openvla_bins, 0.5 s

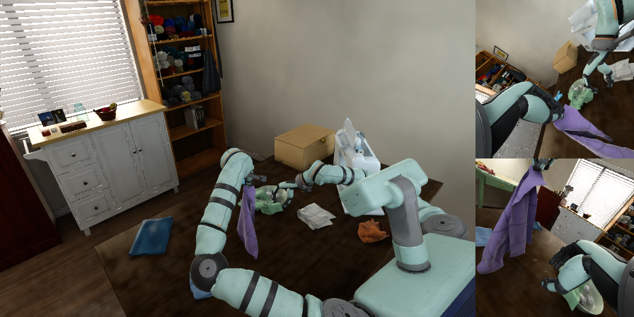R 167 176 1038, -25 91 32, -78 -39 49, 27, tips 12 19 104, 18 59 105, 4 59 105. L 41 91 926, 7 78 63, -20 63 -75, 0, tips 12 -37 104, 18 -42 105, 2 -39 106. Base. Camera 845, -8 -88 -47

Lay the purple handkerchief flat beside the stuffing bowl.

102 119 129 91 135 163 85 128 128 128 128 128 128 128 128 128 130 126 123 128 148 145 0 128 128 128 128 128 128 128 128 128 128 128 128
